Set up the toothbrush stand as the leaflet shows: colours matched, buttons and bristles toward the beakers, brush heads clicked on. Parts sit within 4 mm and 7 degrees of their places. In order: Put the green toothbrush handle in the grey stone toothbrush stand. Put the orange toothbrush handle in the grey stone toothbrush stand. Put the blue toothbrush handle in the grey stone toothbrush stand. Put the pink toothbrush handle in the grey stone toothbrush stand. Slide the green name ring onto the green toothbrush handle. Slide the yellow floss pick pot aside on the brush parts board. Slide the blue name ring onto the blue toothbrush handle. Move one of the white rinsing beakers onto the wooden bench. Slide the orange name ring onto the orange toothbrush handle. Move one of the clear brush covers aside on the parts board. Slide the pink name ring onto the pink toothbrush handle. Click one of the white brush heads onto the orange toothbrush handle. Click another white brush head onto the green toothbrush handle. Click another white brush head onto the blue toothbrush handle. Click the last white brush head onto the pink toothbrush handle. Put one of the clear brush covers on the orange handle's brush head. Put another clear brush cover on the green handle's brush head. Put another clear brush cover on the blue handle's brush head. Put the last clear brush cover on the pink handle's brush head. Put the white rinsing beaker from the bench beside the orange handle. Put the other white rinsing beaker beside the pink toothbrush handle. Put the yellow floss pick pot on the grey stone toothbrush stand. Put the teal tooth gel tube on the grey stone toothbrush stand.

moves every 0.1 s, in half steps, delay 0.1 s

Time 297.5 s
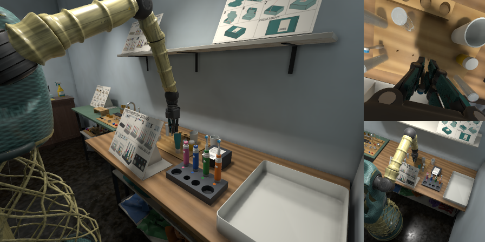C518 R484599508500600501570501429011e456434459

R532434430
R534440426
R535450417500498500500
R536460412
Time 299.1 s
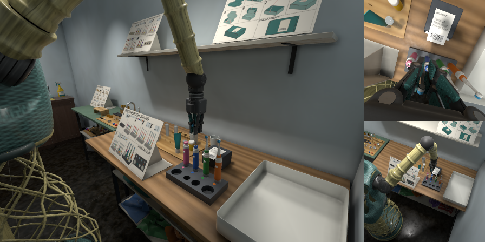C518 R515573434499600501572501431011e472410394

R505500487
hold
hold
hold
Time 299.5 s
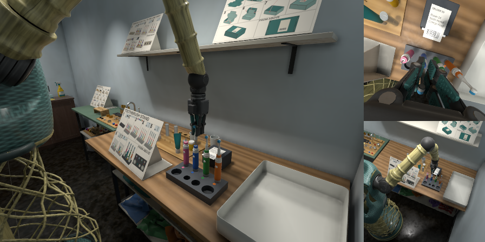C518 R516573432500600500572500431011e472410393

R500508500
R500516500
R500516500
R498512501
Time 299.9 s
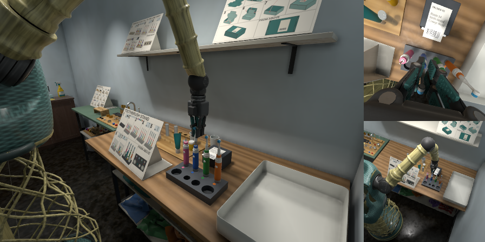C518 R516576432500600500572500431011e473411394

R498506501
hold
hold
hold
R498508501
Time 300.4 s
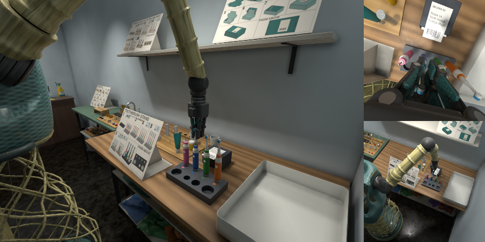C518 R516576432500600500572500431011e474412395

R498516501
R500520500
R500522500
R500522500
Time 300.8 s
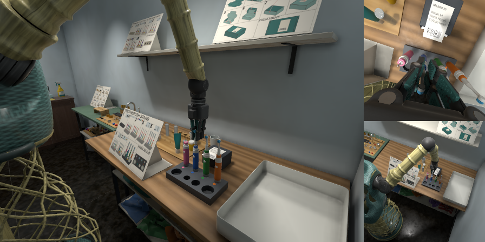C518 R516579432500600500572500431011e475414396

R500524500
R500518500
hold
hold
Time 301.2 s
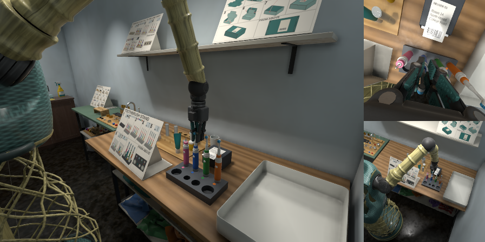C518 R516581432500600500572500431011e476415397

R500506500
R500498500
R500494500
R500488500
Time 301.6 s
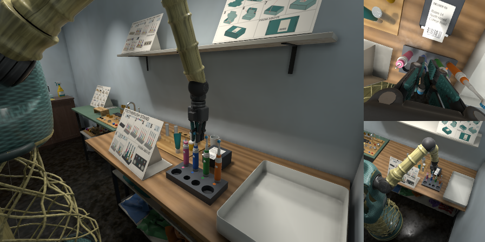C518 R516581432500600500572500431011e475415397

hold
hold
R498498501
hold
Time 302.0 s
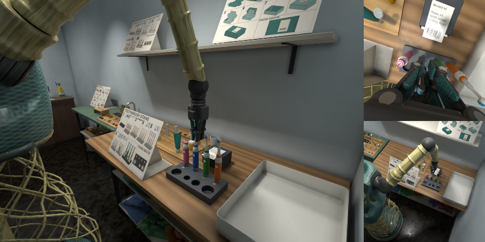C518 R516579432500600500572500431011e475414396

hold
R497504499
R497508499500500500515
R498506501
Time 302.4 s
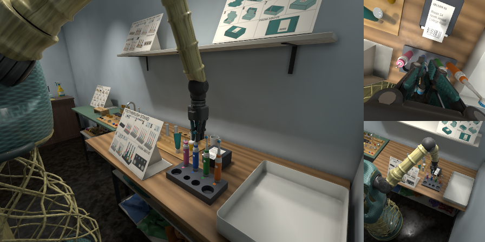C518 R516581432500600500572500431021e475415396

hold
hold
R498496501
R500474500
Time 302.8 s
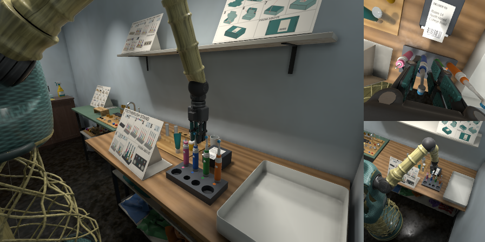C518 R516581432500600500572501431026e475415397

R500448500
R497430499
R493428505
R485446525500500500500
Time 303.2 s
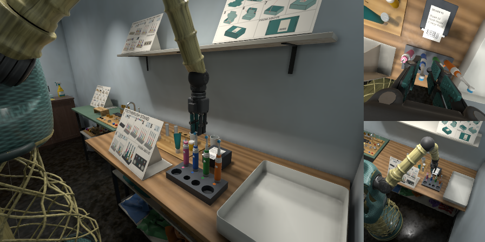C518 R516567432500600501572501431026e469406392

R478468549
R469482575e482488541
R460492591500502500500e484494557
R454504592e483502575
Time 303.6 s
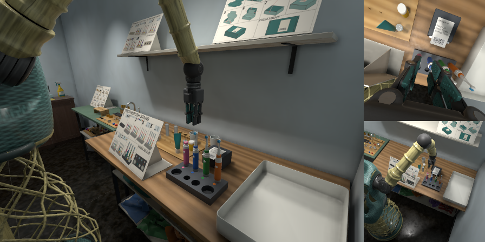C518 R508563449500600501572500430026e464403400

R453518591
R455530590
R458538587
R457540586501502502500
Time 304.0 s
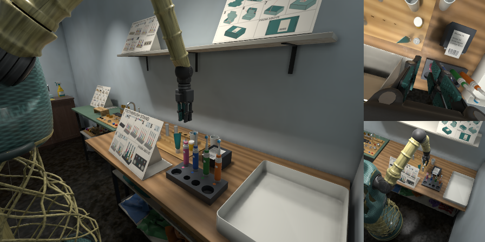C518 R499568467500600500572500430026e461406419

R454538585
R454534588
R455530590
R455530590
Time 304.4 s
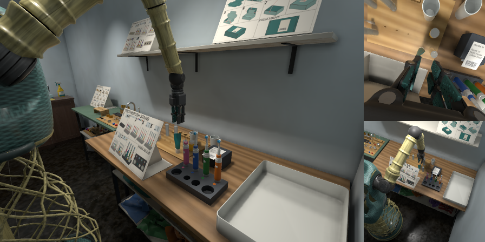C518 R489576486499600500571501430026e457413437

R454532588502502499500
R454532588
R453530586
R454530588
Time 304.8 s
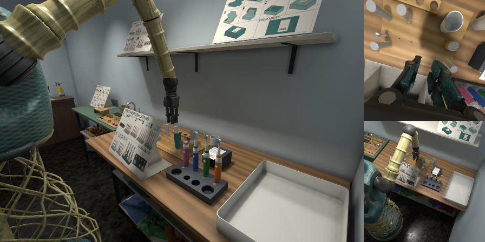C518 R479583505500600500570500429026e450420454

R455530587
R455530590
R454530588500502500500e473544555
R452534585e472546554
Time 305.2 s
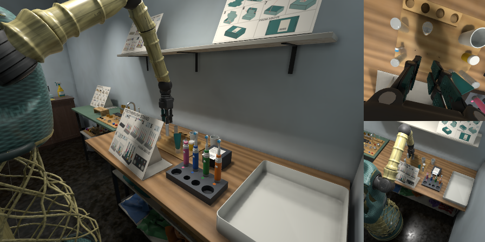C518 R469590525500600500570500429026e443430468

R455540580e470550555
R458550566e472552551
R464554547
R477546526
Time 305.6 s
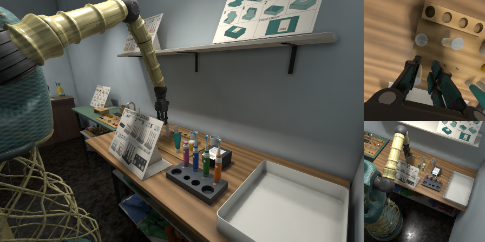C518 R459602540500600500570500428026e437441479

R486530512
R494514502
hold
hold
